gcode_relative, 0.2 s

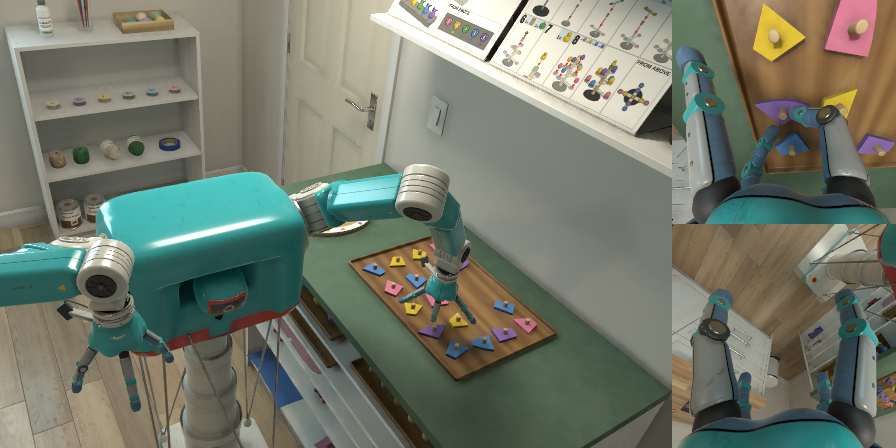R 341 -245 322, 0 0 -100, 0 100 0, 126, tips 0 -73 123, 72 0 123, 0 72 123, -72 0 123. L 239 532 63, -2 1 -100, -66 75 2, 20, tips 0 17 123, 92 0 112, 0 -17 123, -96 0 109. Base. Camera 1044 -318 1094, -69 44 -57, 48 87 9

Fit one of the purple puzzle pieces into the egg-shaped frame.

T2 G91 G1 X9.4 Y-2.4 Z-8.5 A-0.1 B-0.3 C0.5 S20.1
